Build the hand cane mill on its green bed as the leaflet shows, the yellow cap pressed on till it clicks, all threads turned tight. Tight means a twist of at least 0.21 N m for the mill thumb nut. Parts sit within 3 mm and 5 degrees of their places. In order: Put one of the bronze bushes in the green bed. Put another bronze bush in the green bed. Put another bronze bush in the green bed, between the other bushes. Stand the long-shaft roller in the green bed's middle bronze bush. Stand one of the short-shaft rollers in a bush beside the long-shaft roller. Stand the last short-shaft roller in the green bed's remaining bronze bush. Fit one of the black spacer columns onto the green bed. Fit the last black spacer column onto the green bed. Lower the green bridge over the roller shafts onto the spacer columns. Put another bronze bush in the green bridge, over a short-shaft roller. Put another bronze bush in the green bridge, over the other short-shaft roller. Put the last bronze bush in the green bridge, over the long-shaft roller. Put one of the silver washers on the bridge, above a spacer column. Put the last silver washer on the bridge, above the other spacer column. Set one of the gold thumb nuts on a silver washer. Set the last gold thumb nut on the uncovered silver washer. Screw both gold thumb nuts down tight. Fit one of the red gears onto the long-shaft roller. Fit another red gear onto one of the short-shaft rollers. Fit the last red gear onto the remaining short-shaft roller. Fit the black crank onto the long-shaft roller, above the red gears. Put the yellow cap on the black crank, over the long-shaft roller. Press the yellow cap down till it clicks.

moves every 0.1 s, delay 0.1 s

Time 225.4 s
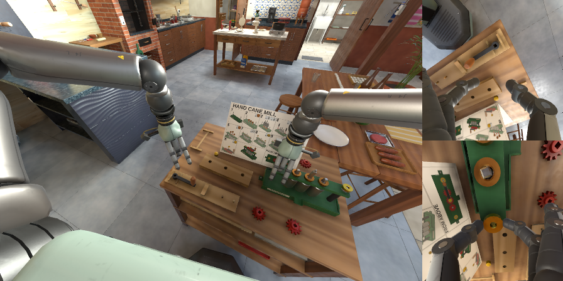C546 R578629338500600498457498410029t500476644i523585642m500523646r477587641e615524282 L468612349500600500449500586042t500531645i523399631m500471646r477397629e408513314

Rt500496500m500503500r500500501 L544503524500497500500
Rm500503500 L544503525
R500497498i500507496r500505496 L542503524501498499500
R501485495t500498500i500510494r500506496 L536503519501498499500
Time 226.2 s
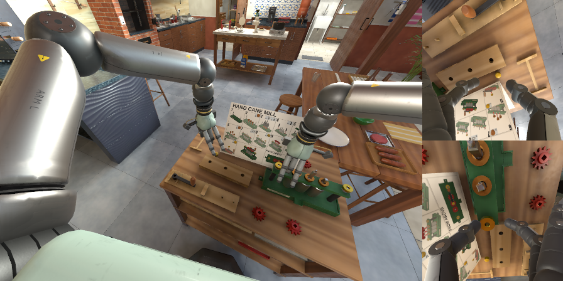C546 R582620330500600500457500410037t500472644i523594637m500527646r477596635e620520275 L494615365500600500444500583042t500531645i523399631m500471646r477397629e436516324

R527485452i500505496r500506495 L499499499500500499500
R526485454
R525486455i500504496e523504454
R521489462i500504497e517505461 L498500499
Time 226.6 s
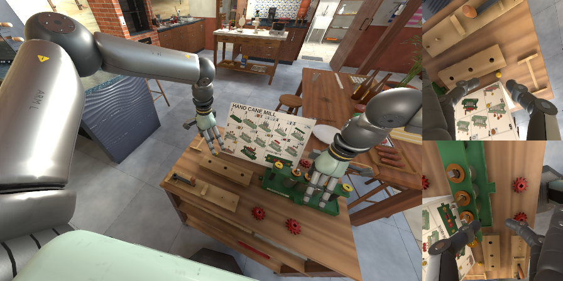C546 R596613307500600501457501410037t500472644i523597634m500527646r477603629e636521249 L494615365501600500444500583042t500531645i523399631m500471646r477397629e435516325

R515491471i500504497e513507470
R507494484e505503486
Ri500504496
Ri500503497
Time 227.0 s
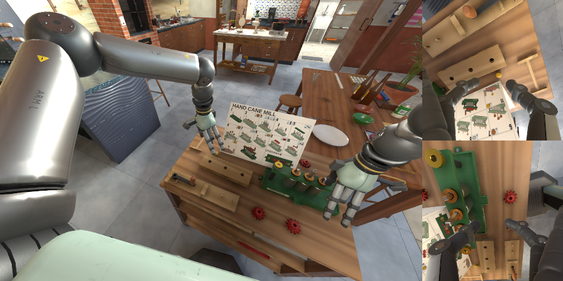C546 R600610300500600501457500410037t500472644i523600632m500527646r477603629e639522240 L494615365501600500444500583042t500531645i523399631m500471646r477397629e435516325

hold
hold
hold
R499499498
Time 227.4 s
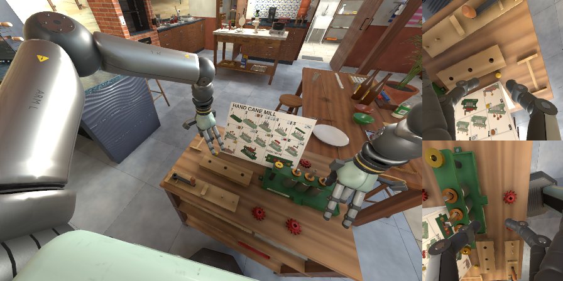C546 R600610300500600500457500410037t500472644i523602629m500527646r477603629e639522240 L494615365501600500444500583042t500531645i523399631m500471646r477397629e435516325

R498499498 L499499498
L499499499
hold
hold
